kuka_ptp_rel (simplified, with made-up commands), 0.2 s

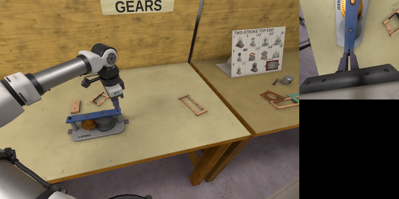R joints -49 107 85 110 72 89 -158, 693 -63 130, 0 0 -100, 99 13 0, 8. Torso joints 599. Base. Camera 246 -32 556, 67 -28 -68, -39 -92 0

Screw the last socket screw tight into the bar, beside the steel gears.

PTP_REL {A1 0.06, A2 -0.03, A3 0.86, A4 0.30, A5 0.32, A6 -0.84, A7 -3.09}
GRIP(0.4)
